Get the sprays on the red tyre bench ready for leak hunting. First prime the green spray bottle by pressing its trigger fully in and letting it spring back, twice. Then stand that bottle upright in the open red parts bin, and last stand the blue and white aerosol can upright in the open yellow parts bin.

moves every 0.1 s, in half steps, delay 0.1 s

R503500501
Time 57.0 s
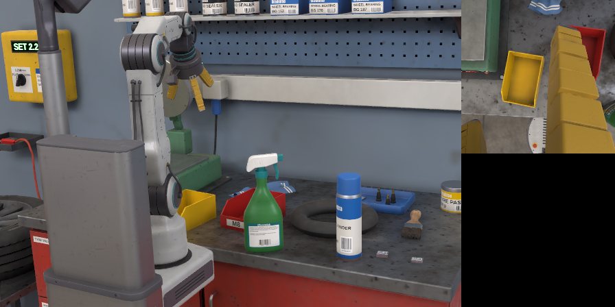C515 R469584727511589545598499478101e448541636

R503504501
R503516501e500516500
R502532499e500534500
R502544499e500544500
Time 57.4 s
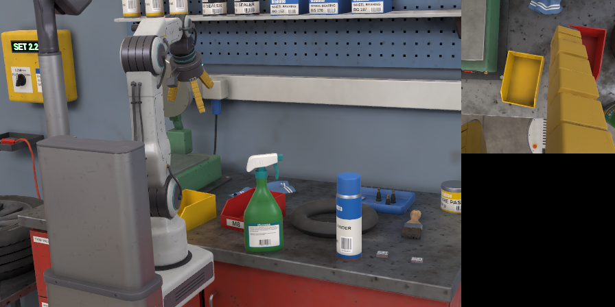C515 R469587727511589544598499478101e448544636

R503552501e499544498
R504552501e499542498
R504544501e500542500
R503540501e500542500
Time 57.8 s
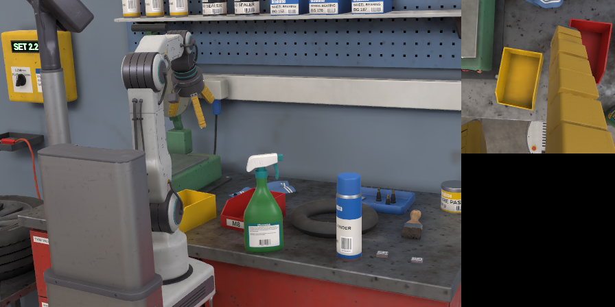C515 R469597727511589545598499478101e448551636

R502542499e500542500
R502542499e500542500
R503542501e500542500
R503538501e501542502
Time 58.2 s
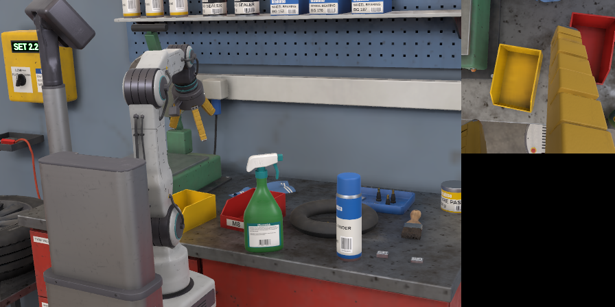C515 R469607727511589545598499478101e448563636

R503530501e501542502
R503516501e501526502
hold
hold
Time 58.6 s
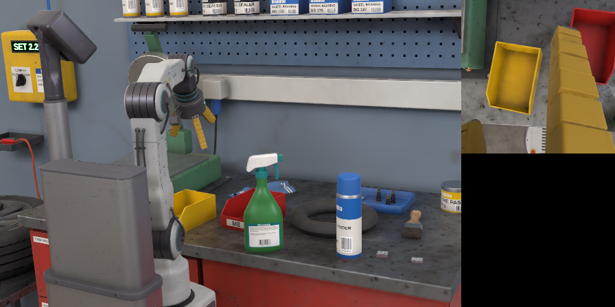C515 R469611727511589545598499478101e448569636

R502502499
hold
hold
R513498489497502499500
R528492471495504498500
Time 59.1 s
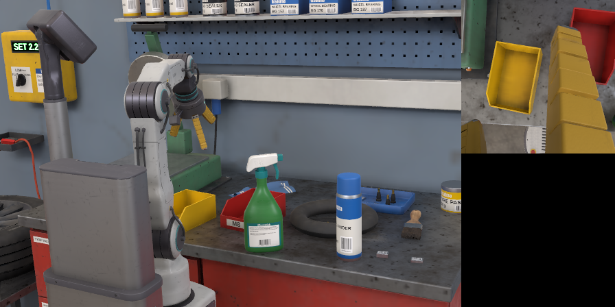C515 R470611726511589544598499478101e448568636

R546484445492506496500
R564478424490508495500
R578474410487512494500
R586472403485518495500
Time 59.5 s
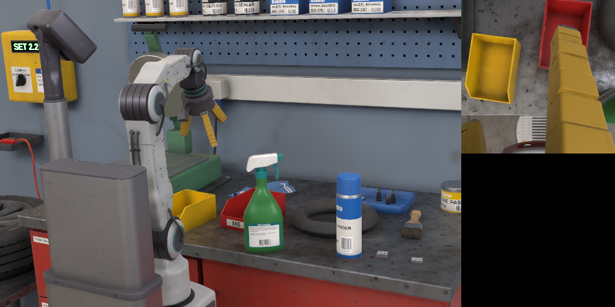C515 R481606712517591537596493472101e445569631

R589472400484520497500
R592472396484522497500
R591480399485524499500
R589490404485524501500
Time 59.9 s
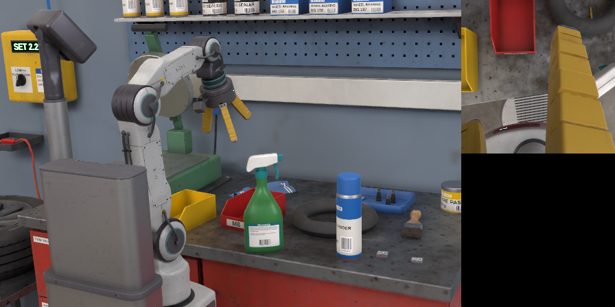C515 R498601691523594524590489458101e442569632

R575504426490518502500
R555518452494512500500
R535520473496506499500
hold
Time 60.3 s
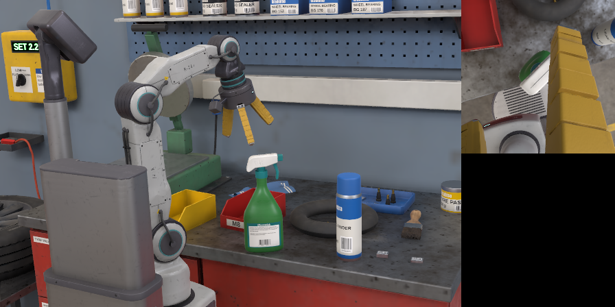C515 R508603682524596517586487451101e443569636

hold
hold
hold
hold
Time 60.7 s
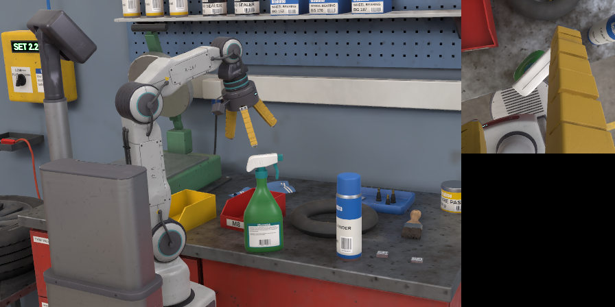C515 R509603681524596517586487451101e443569636

hold
R504502501
hold
hold
R507518514500498500491
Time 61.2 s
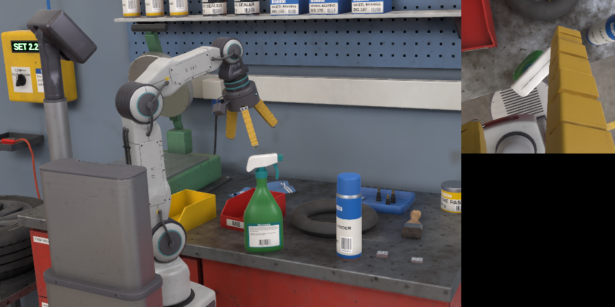C515 R509603681524596517586487451101e444569636

R512538528500496500471
R518556532500496500500
R519564529500498500460
R516558522500498500500
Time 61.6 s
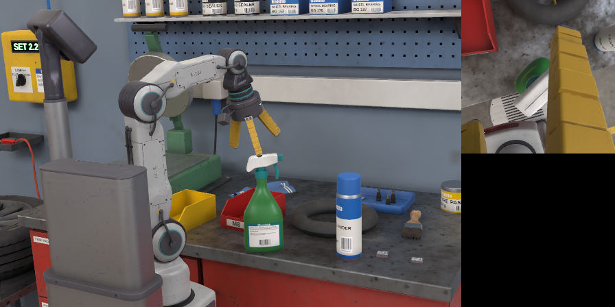C515 R513614686524596517587487453096e446568637

R511544513
R504522505
R501506502
hold
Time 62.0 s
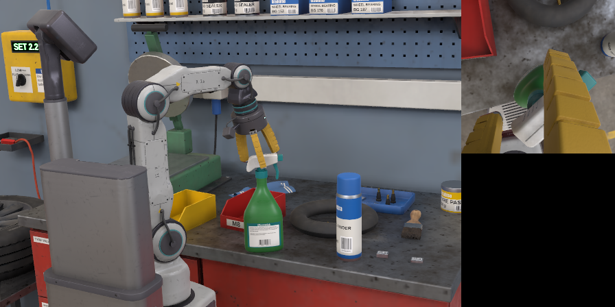C515 R514620688523596517588487453064e447568638

R503500501500500500478
hold
hold
hold
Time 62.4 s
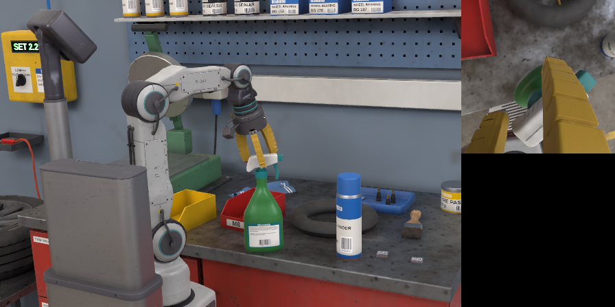C515 R514620688524596518587487453059e447568638

hold
hold
hold
hold
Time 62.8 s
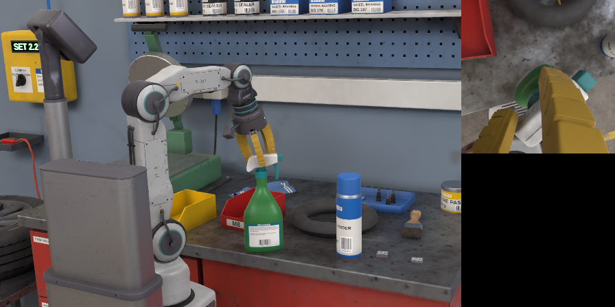C515 R514620688524596518587487453043e447568638

R503500501500502500500
R503500501503508501500
R503500501503516503500
R503500501506524504500
R504500501506530506500
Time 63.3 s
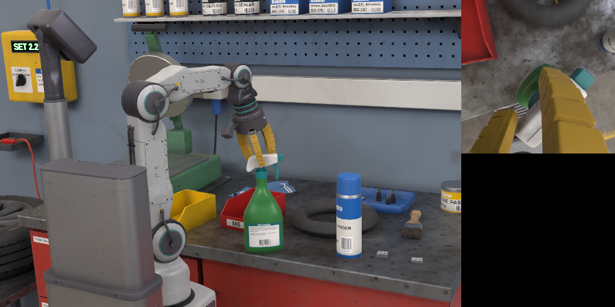C515 R514620688524596517583489446043e447568638

R504500501506532506500
R504502501508532505500
R504502501508532505500
R504502499506532506500
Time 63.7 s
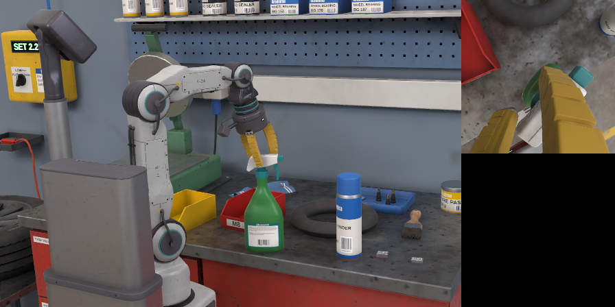C515 R515620688524596517567497425044e447568638

R504502501506532506500
R503502501508532505500
R503502501508532505500
R503502501508532505500
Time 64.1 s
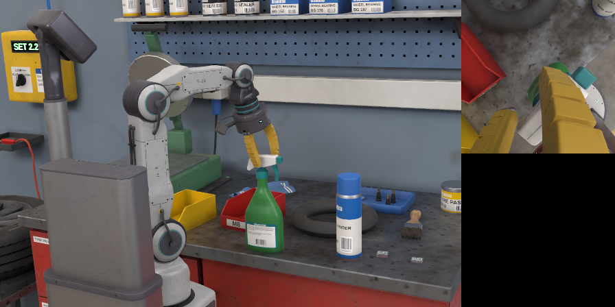C515 R515620687524596517547504412044e447568638

R504502501508534505500
R504502501508534505500
R503502501508532505500
R502502499506532506500
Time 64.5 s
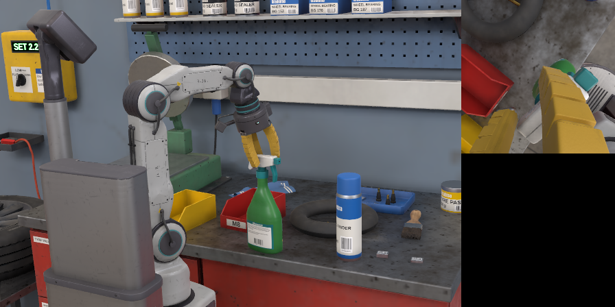C515 R516619687524596517524511404044e447568638

R502502499506532506500
R503502501508532505500
R503502501508528504500
R503502501506522504522
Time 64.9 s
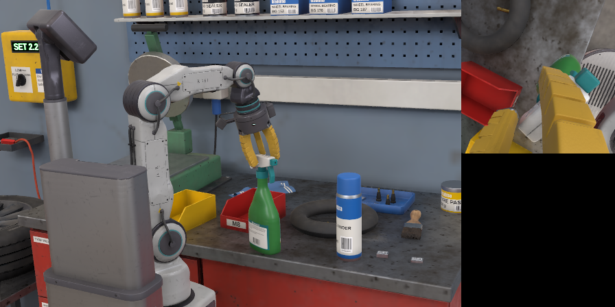C515 R516619687524596517501517401044e447568638

hold
hold
hold
R501502502500500500500
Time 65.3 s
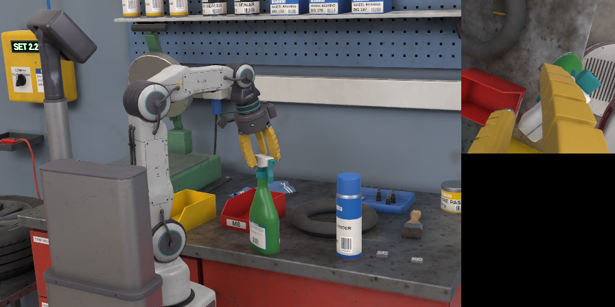C515 R516620687524596517496518402058e448568639

hold
R502496499500500500526
R497482497501500497500
R491468493504500494522
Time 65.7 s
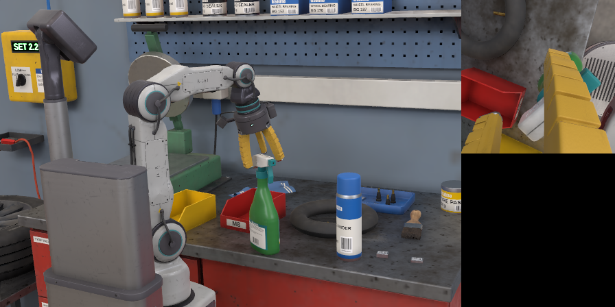C515 R516619686524596517496518402077e448568639

R481464483508496487500
R473470473510490480500
R469488468508486474500
R471508468507486472500
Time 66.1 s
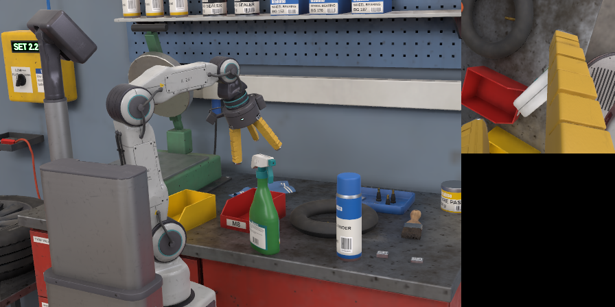C515 R510612681536590525505525403096e434570629

R474524469507488472500
R477532472507490472500
R484546480509492471500
R491556486510496475500
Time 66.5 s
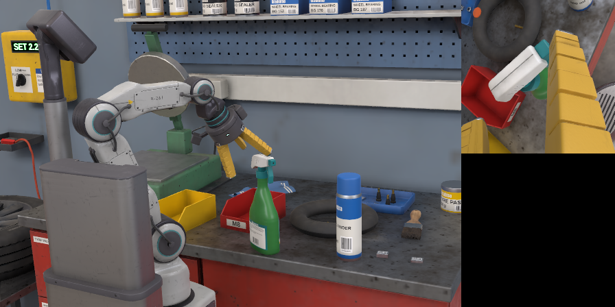C515 R505619675552578534519528406096e418577619

R497548492508498482500
R502526499
hold
hold
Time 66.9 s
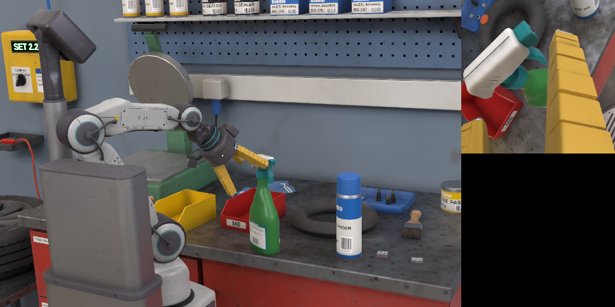C515 R504626674558572537522530407096e413580617

hold
R510520505501500497500
R520538510502500495494
R531546516
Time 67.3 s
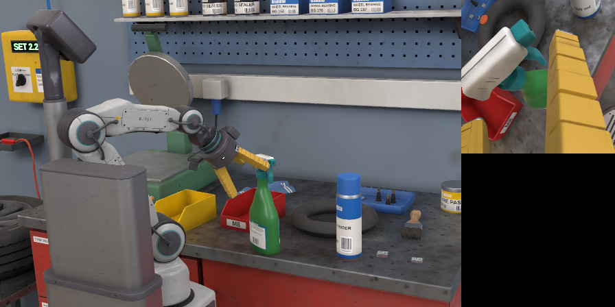C515 R506630675560571537523530407096e414579618

R535544521500500500491
R533540522
R527530516500500500460
R514516510502500499460
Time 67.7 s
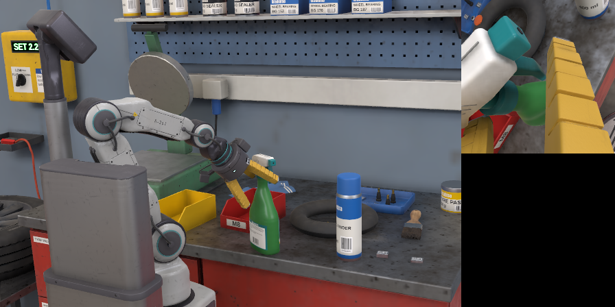C515 R512638679560571537522530407082e423574623

R504504505502500499460
R501498504
R502500506501500502500
R502500506
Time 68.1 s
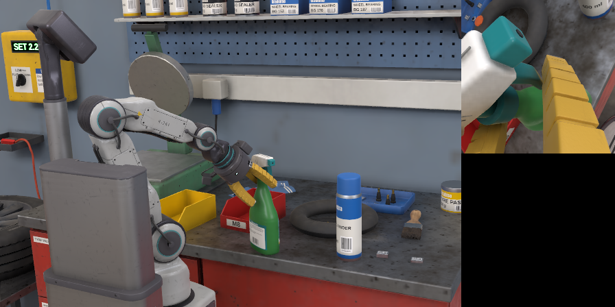C515 R513639681559571539522532408058e424573623

R503500501
R504502499498500501500
R503502497
R505502496497500499500
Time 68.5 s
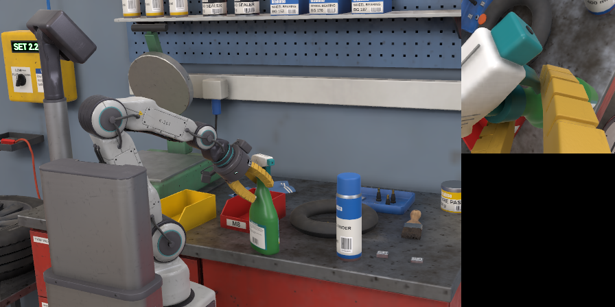C515 R512638682559571540522533408048e425573623

hold
R508502493496500499490
R508502493496500499536
R508502493
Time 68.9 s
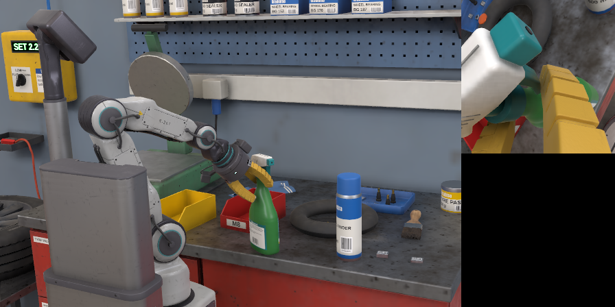C515 R512638682559571540522533408048e425573623

R507502491
R509504488495500498500
R510502488
R507500491
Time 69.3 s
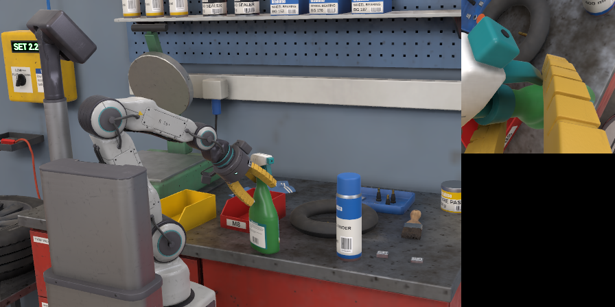C515 R512639681559571539522532408069e424574623

R506500494497500499500
hold
R506502498
hold
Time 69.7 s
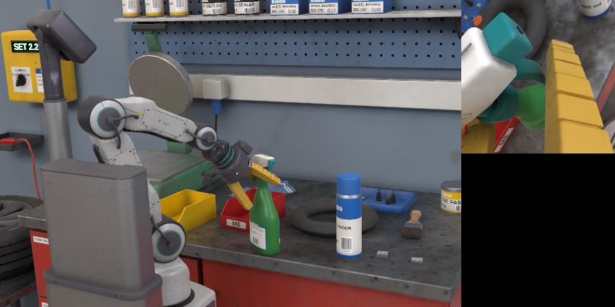C515 R513639680560571538522531407085e424574624

R504500499500500500460
R503500501500500500460
R501500504500500500460
R500500506
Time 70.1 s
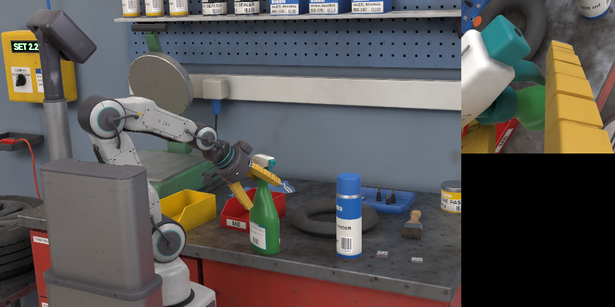C515 R513639680560571538522531407078e424574624

R500500506501500502463
R500500506501500502500
R500502506
R501500504500500500500
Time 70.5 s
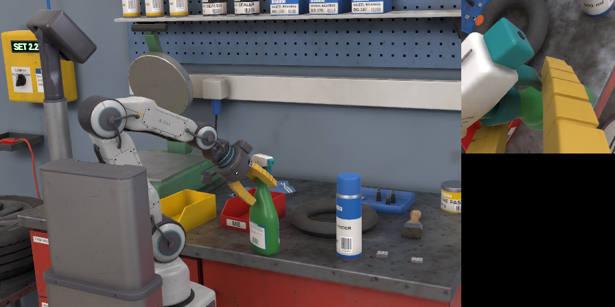C515 R512638681559571539522532408055e424573623

R503502501
hold
R507502495
hold
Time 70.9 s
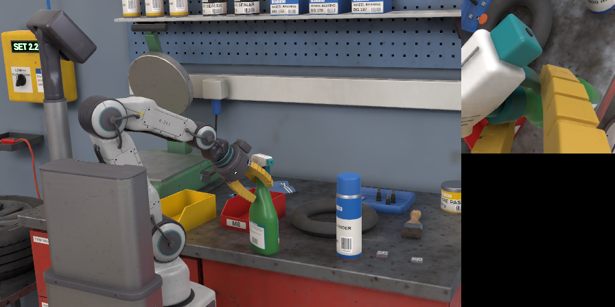C515 R512638682559570540522534408048e425573623

R508502493496500499540
R507502491496500499540
R509504490495500498540
R509504488495500498540
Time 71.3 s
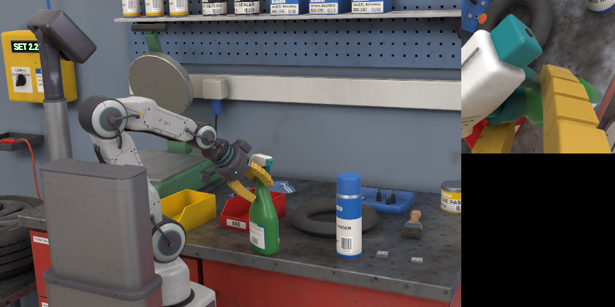C515 R512638682559570540522534408048e425573623

R510504486495500498540
R509502488495500498531
R506500494
hold
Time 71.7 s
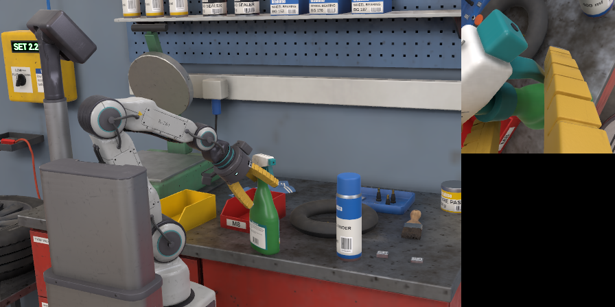C515 R512639680559571538522531408081e424574623

R503498497499500498509
R492486490498500501500
R477470483498500505500
R463450475495500508500
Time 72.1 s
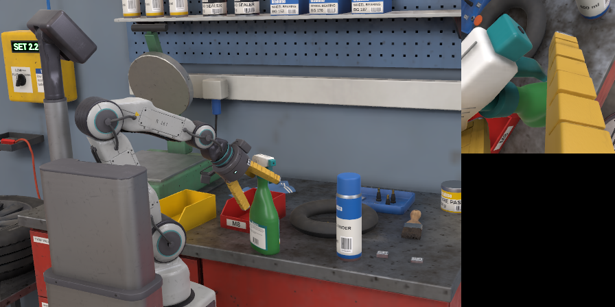C515 R510635678559572537522530407094e420575621

R458434473493500511500
R472422482491500516500
R493418498487502524500
R514434514486504531500
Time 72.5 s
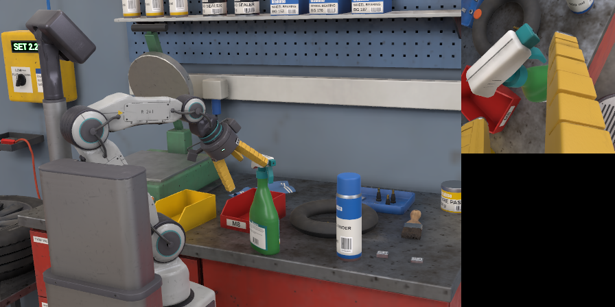C515 R504619674550580532518526405094e418577620

R524454525486504533500
R531470532486506533500
R531478533486508531500
R532482535486508531500
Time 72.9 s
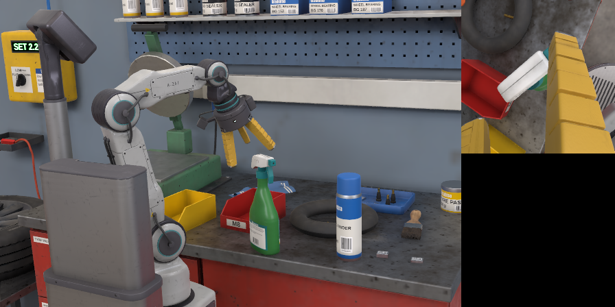C515 R509611679531593521509519402094e436570631

R531484533487510528500
R525488527489508521500
R517492517492504513500
R510496509496502508500
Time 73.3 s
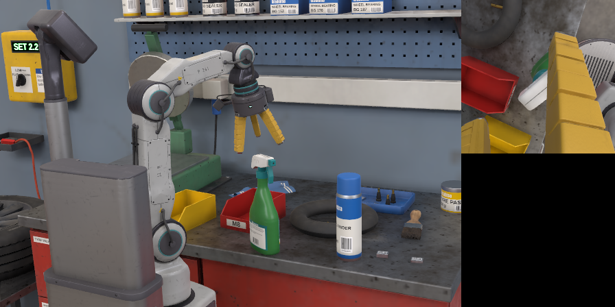C515 R514608685517598512501512401094e452568641

hold
hold
R500500500500500500500
R501504502500500500485
R504516501
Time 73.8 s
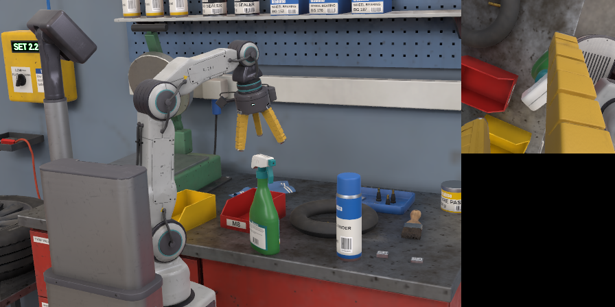C515 R514608685516598511500511401094e453569642

R507528502500502500470
R510540503
R510544505500500500468
R508540505
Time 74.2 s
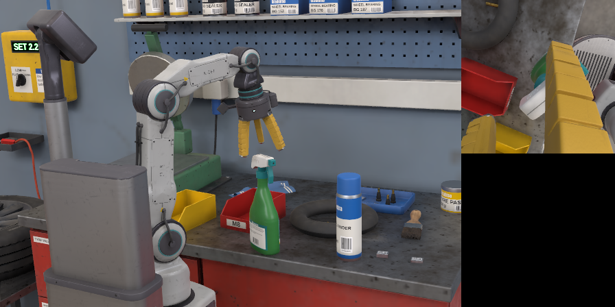C515 R515615685515598511499511401076e453568642

R506530504
R503516501
hold
hold
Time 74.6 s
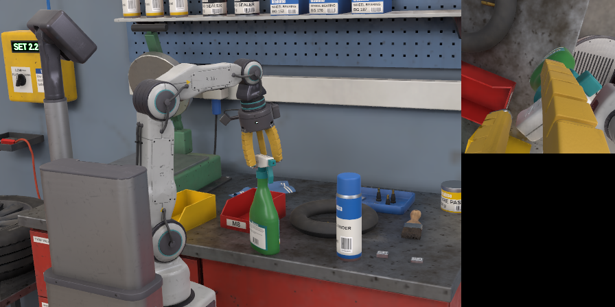C515 R516620686515598511500511401057e453568642

R503500501500500500460
R503500501500500500460
R503502501500500500460
hold
R501500502500500500460
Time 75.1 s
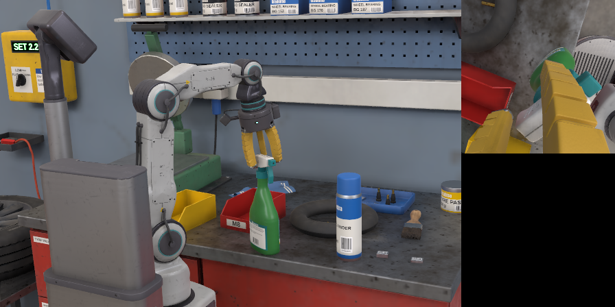C515 R516620686516598511500511401052e453568642

R501500502500500500466
hold
R503500501
hold
